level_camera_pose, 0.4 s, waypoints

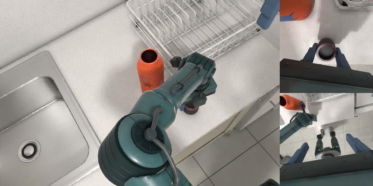R 220 321 303, 0 100 0, 85 0 53, 110. L 89 712 293, 0 100 -1, 94 1 33, 51. Camera 1661, -9 90 43, 100 10 0
R555580326500600500585500553110 L522678323500600499594501533051

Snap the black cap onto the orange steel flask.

L521637324500600499594500535049
